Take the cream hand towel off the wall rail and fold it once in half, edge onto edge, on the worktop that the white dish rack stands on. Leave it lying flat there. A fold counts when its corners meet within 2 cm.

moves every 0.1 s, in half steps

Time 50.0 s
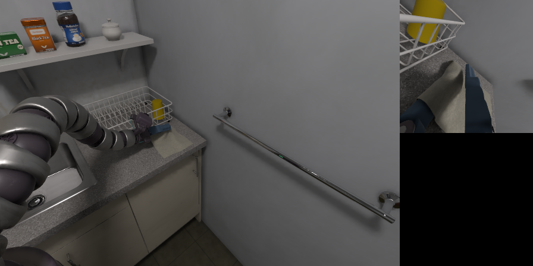C538 R457660464564527572563428471014e398587377

R506496503
hold
hold
R498494498500500500486
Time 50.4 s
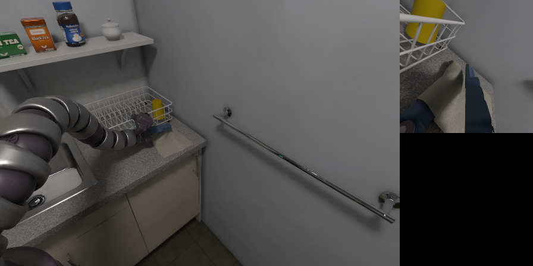C538 R457660465564527572563428471014e399587377

hold
hold
R501496496
hold
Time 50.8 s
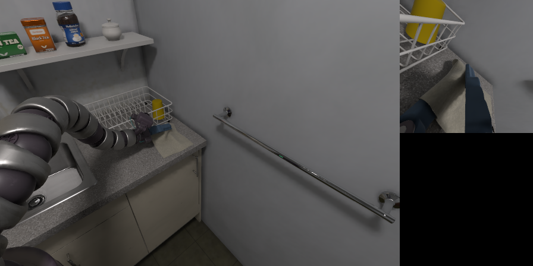C538 R457660465564527572563428471002e399587377

hold
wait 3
R504482491504500503500
R508466481509498508500
R515444466514498513500
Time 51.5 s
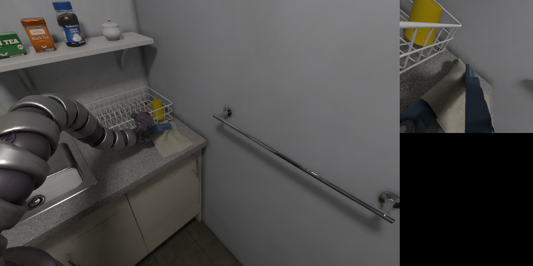C538 R458656463563526573565431469002e399584376

R521430455517498518500
R526412450521500520500
R529408443524500523500
R532408437526504521500
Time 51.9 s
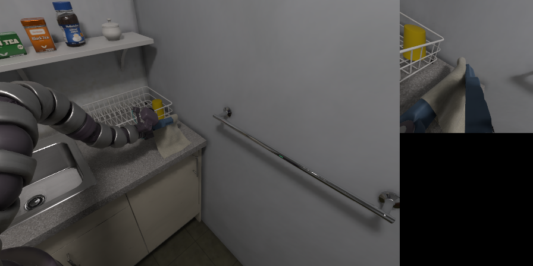C538 R462641453556525579576447462002e396571365

R535406435531506520500
R534410437533508519500
R538414432535510517500
R537418434536512515500
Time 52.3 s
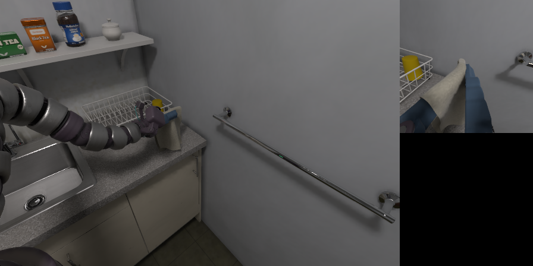C538 R470622440556516581581469450002e392565355

R537422434536510515500
R540432428535510517500
R544444429535510517500e600436501
R557470427532514512500
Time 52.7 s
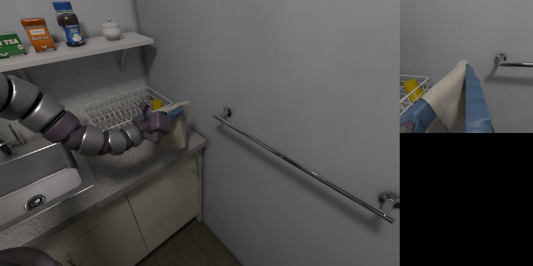C538 R479609427560505580580491441002e396558353

R576494413532518512500
R585516406531518510500
R576532423524514505500
R559550446514506503500
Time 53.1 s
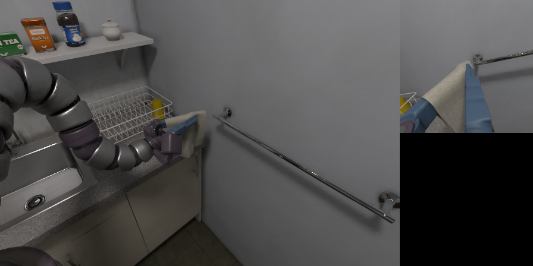C538 R495611410569495572572510432002e416562354

R542560471506494499500
R521566498497480495500
R506572513489470494500
R494568521487466493500e504592480
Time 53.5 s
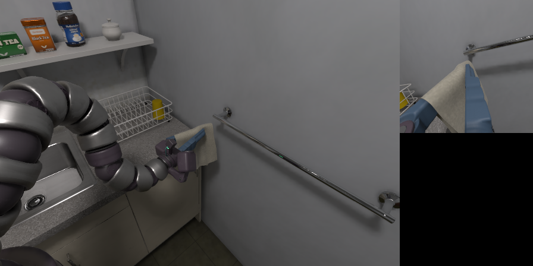C538 R501626408559494580580507441002e428579354

R492562521489470496500
R490556519489474496500
R495538507492482498500
R495512503496490499500
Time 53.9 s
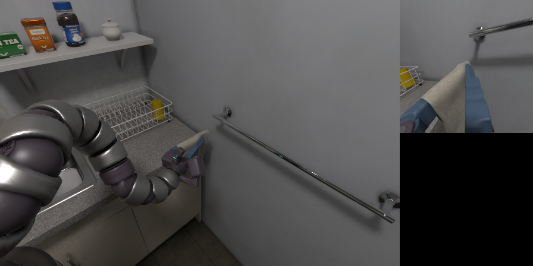C538 R499638412545499590590502455002e432591349

hold
hold
hold
hold
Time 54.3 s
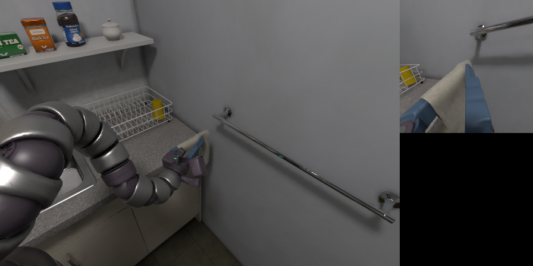C538 R499638412543499590590501457002e432591349

hold
hold
hold
hold
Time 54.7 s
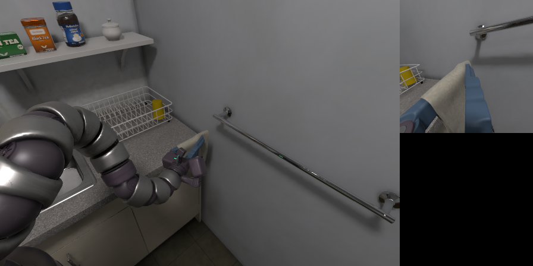C538 R499638412543499590590501457002e432591349

hold
hold
hold
hold
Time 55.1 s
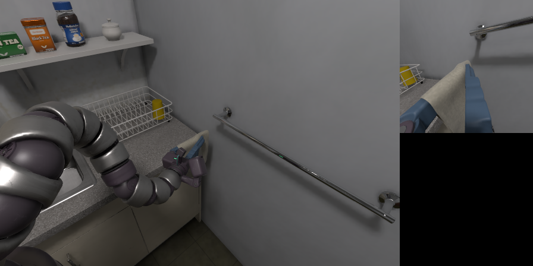C538 R499638412543499590590501457002e432591349

hold
hold
hold
hold
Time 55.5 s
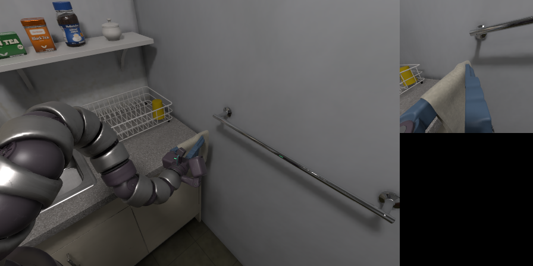C538 R499638412543499590590501457002e432591349

hold
hold
hold
hold
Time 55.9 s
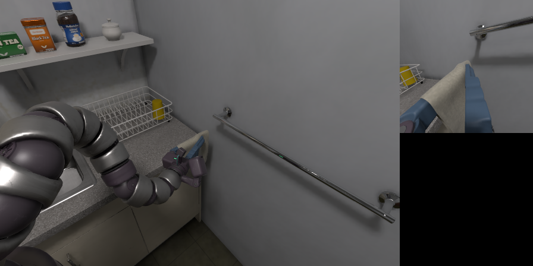C538 R499638412543499590590501457002e432591349

hold
hold
hold
hold
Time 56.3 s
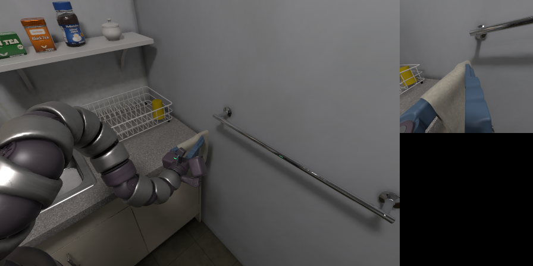C538 R499638412543499590590501457002e432591349

hold
hold
hold
hold
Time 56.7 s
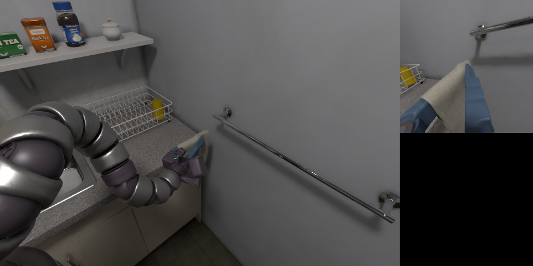C538 R499638412543499590590501457002e432591349

R490502508498500498500
R480510519495498495500
R470518529491498494500e493492517
R465524536489498494500e492490521
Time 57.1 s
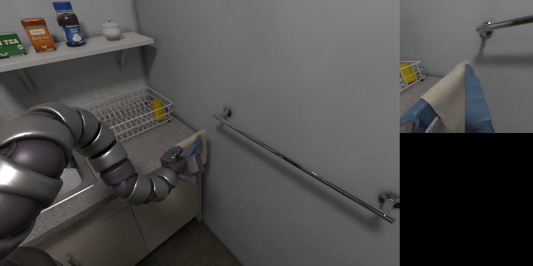C538 R496641416542501591591497458002e430591350

R461524543487496491500e479498514
R461522543487496491500e473502511
R457520545485496491500e475494515
R454520546482498488500e477484524
